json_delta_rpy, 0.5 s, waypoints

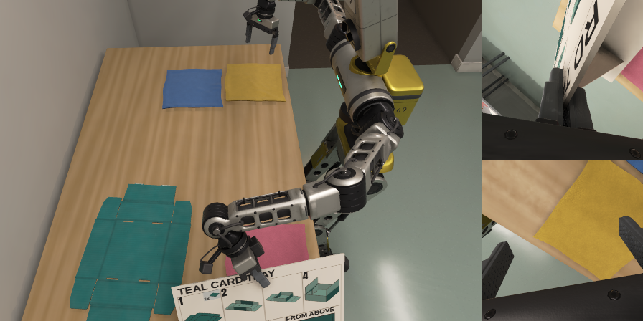R 323 -368 282, 12 12 -99, 70 -71 0, 110. L 410 568 271, -49 39 -78, 11 -86 -50, 3. Base. Camera 484 865 1128, -4 -61 -79, -100 7 0

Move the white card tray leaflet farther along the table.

{"right": {"position": {"x": -0.3, "y": 0.1, "z": 0.3}}, "left": {"position": {"x": -1.7, "y": 56.7, "z": -19.3}, "rotation": {"roll": 0.0, "pitch": 0.2, "yaw": -9.0}, "grip": 0.00}, "base": {"forward": -0.1, "left": 0.0, "turn_left": 0.0}}
